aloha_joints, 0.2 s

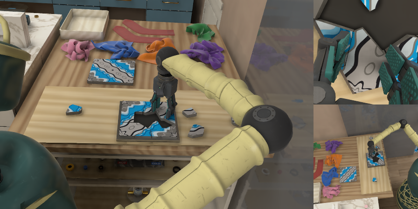R joints 113 22 74 96 111 81 65, 724 57 867, 0 0 -100, -10 100 0, 57. Torso joints 422. Base. Camera -63 -492 1615, 64 47 -60, 63 -77 6
[1.977, 0.377, 1.298, 1.683, 1.934, 1.420, 1.127, 0.51, 0.422, 0.000, 0.000, 0.000]

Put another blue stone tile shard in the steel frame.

[1.989, 0.376, 1.305, 1.679, 1.946, 1.431, 1.125, 0.51, 0.422, 0.000, 0.000, 0.000]
